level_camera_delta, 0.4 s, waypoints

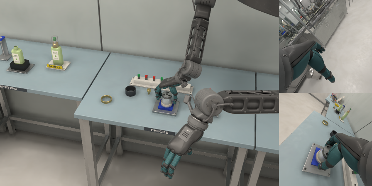R 131 1115 1387, -1 100 -2, -91 0 42, 70, tips 16 3 125, 21 89 126, 4 88 125, -12 86 122. L 120 879 779, 0 100 0, 74 0 67, 96, tips 15 12 123, 21 -106 124, 4 -106 125, -13 -107 122. Base. Camera 1171, 0 61 79, 100 0 0

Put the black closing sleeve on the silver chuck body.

R482447512500500500502t499500500i500502500m500502500r500505500 L500500500 B500500500
